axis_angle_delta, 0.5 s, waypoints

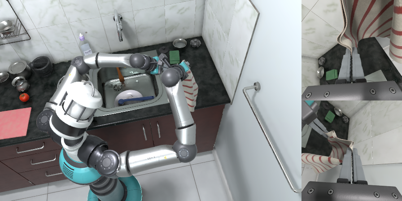R 534 -207 569, 81 19 -55, 55 -55 63, 2. L 588 -115 428, 62 -50 -60, -78 -41 -47, 3. Camera -148 -586 1394, 43 39 -81, 57 -81 -9

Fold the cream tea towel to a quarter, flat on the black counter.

right position: -0.8 4.5 -5.8; rotation: 0.84 -0.30 0.45 29.3; gripper: 0.0
left position: 4.8 8.9 3.0; rotation: 0.85 -0.37 -0.37 38.2; gripper: 0.0
